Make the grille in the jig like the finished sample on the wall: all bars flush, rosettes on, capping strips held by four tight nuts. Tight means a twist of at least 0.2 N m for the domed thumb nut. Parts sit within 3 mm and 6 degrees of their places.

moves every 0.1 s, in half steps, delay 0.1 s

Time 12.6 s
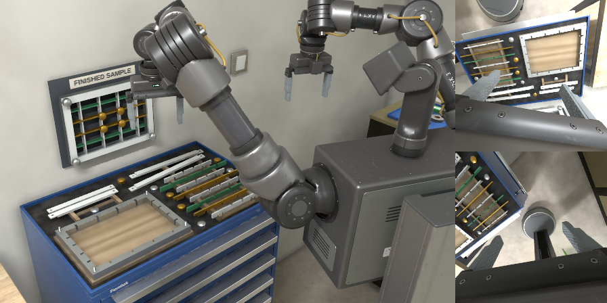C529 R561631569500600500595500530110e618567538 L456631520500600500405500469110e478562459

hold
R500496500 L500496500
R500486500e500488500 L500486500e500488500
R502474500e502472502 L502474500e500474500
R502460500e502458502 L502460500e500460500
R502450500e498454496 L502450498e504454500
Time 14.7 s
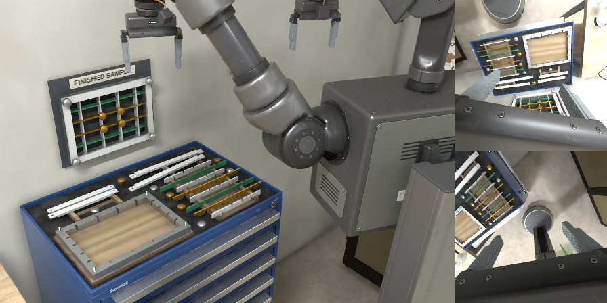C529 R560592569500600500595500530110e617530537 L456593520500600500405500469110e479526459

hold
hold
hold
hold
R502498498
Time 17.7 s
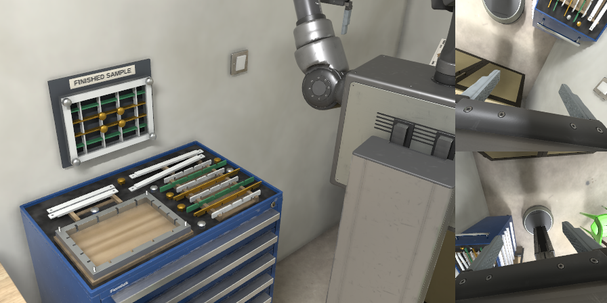C529 R678590548500600500576500435110e682526485 L581591611500600500424500565110e539522560

R496498500 L494500500 B500500454
B500500462
R498500502 B500500472
B500500480
R496500502 B500500490
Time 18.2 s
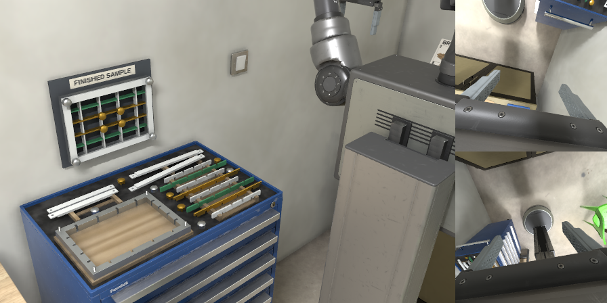C529 R690590537500600500566500425110e685526472 L603591613500600500433500575110e555522568

L496500500 B495500497
B482500500
B466500500
B453500500
B447500501
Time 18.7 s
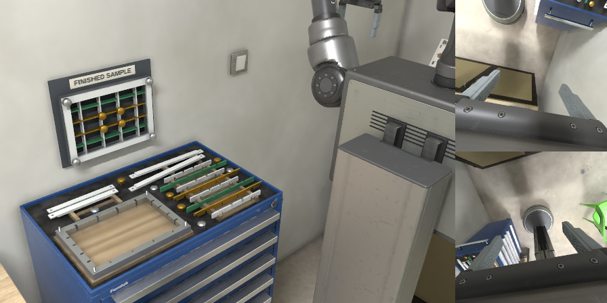C529 R686591532499600500566500424110e680527467 L600592609500600499434500575110e552522564

B446500501
B456500500
L508502506 B471500500
B489500501
B499500509
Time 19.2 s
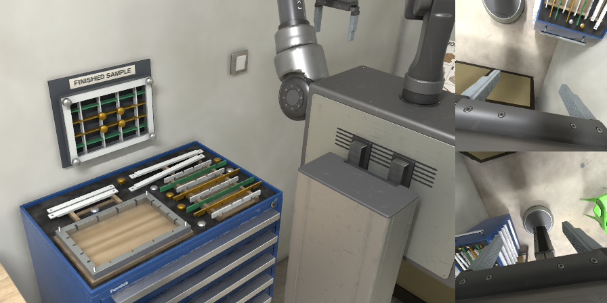C529 R665589514501600501566500425110e663526451 L579590590501600501434500575110e534522549

B501500522
L502502504 B500500538
R484494493 B500500552
L476494489 B500500562
B500500571
